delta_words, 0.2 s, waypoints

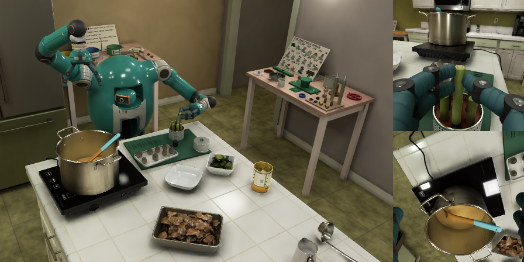R -461 692 1582, 3 99 -11, 96 0 28, 126, tips 0 -75 146, 12 74 147, -12 74 147. L -24 977 1872, -68 1 -73, -73 0 68, 6, tips 0 12 145, 12 -11 146, -12 -11 147. Base. Camera 1115, 3 50 87, 100 -6 0

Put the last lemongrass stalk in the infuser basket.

R right 0t500500500i500500500m500500500 L down 1 tipaway 0 close 6t500488495i500508496m500511496
